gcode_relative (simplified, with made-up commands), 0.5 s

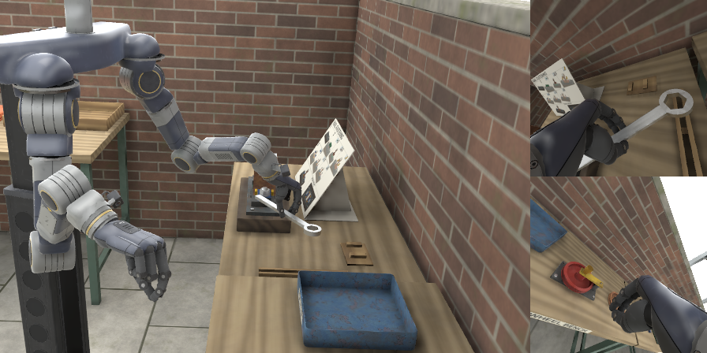R 422 -436 292, 34 -23 -91, 94 4 34, 0, tips 15 43 123, 24 51 125, 6 51 125, -10 41 60, -21 40 54. L 507 274 149, 1 -4 -100, -64 -77 2, 15, tips 15 -30 124, 23 -60 126, 6 -60 125, -10 -42 56, -22 -41 51. Base. Camera 790 -1170 820, -22 91 -36, 97 26 5

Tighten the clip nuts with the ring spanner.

T1 G91 G1 X0.0 Y0.0 Z0.0 A0.0 B0.0 C0.0 S0.6
T2 G91 G1 X5.1 Y18.8 Z-29.2 A0.6 B0.8 C19.8 S0.5
